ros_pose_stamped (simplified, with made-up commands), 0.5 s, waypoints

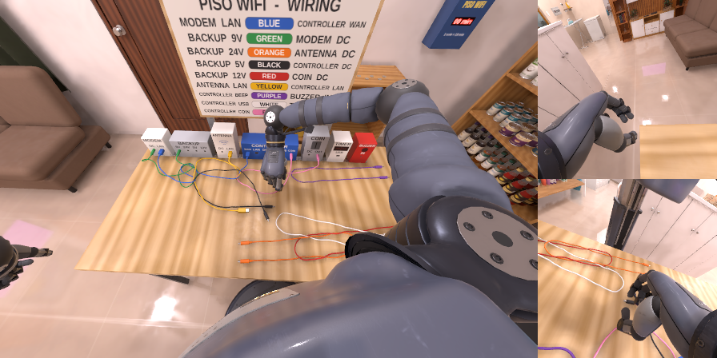R 415 -230 100, -15 -17 -97, -75 67 0, 11, tips 17 29 106, 18 65 107, 6 43 74, -10 40 66, -21 39 59. L 444 419 174, 35 -4 -93, -11 -99 0, 22, tips 14 -28 124, 23 -65 125, 7 -66 125, -10 -40 66, -22 -39 59. Base. Head -26 54. Camera 116 -32 622, 52 -25 -81, -44 -90 0
right_pose: {position: {x: 0.4146, y: -0.2304, z: 0.1002}, orientation: {x: 0.406, y: -0.907, z: 0.048, w: 0.103}}
right_gripper: {position: 0.0108}
right_thumb: {thumb_x: 0.0174, thumb_y: 0.0286, thumb_z: 0.1063}
right_index: {index_x: 0.0178, index_y: 0.0654, index_z: 0.1074}
right_middle: {middle_x: 0.0064, middle_y: 0.0433, middle_z: 0.0741}
right_ring: {ring_x: -0.0099, ring_y: 0.0400, ring_z: 0.0660}
right_little: {little_x: -0.0215, little_y: 0.0393, little_z: 0.0595}
left_pose: {position: {x: 0.4440, y: 0.4193, z: 0.1743}, orientation: {x: 0.982, y: -0.055, z: 0.180, w: 0.010}}
left_gripper: {position: 0.0224}
left_thumb: {thumb_x: 0.0145, thumb_y: -0.0283, thumb_z: 0.1242}
left_index: {index_x: 0.0233, index_y: -0.0654, index_z: 0.1253}
left_middle: {middle_x: 0.0067, middle_y: -0.0661, middle_z: 0.1250}
left_ring: {ring_x: -0.0098, ring_y: -0.0400, ring_z: 0.0658}
left_little: {little_x: -0.0215, little_y: -0.0395, little_z: 0.0591}
base: {forward: 0.0000, left: 0.0000, turn_left: 0.000}
head: {pan: -0.452, tilt: 0.948}

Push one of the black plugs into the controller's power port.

right_pose: {position: {x: 0.4074, y: -0.1838, z: 0.0840}, orientation: {x: 0.125, y: -0.987, z: 0.012, w: 0.098}}
right_gripper: {position: 0.0106}
right_thumb: {thumb_x: 0.0173, thumb_y: 0.0288, thumb_z: 0.1060}
right_index: {index_x: 0.0177, index_y: 0.0656, index_z: 0.1074}
right_middle: {middle_x: 0.0063, middle_y: 0.0432, middle_z: 0.0742}
right_ring: {ring_x: -0.0107, ring_y: 0.0400, ring_z: 0.0663}
right_little: {little_x: -0.0208, little_y: 0.0393, little_z: 0.0601}
left_pose: {position: {x: 0.4439, y: 0.4193, z: 0.1744}, orientation: {x: 0.982, y: -0.055, z: 0.180, w: 0.010}}
left_thumb: {thumb_x: 0.0146, thumb_y: -0.0282, thumb_z: 0.1242}
left_index: {index_x: 0.0234, index_y: -0.0655, index_z: 0.1253}
left_middle: {middle_x: 0.0067, middle_y: -0.0661, middle_z: 0.1249}
left_ring: {ring_x: -0.0098, ring_y: -0.0399, ring_z: 0.0657}
left_little: {little_x: -0.0212, little_y: -0.0394, little_z: 0.0585}
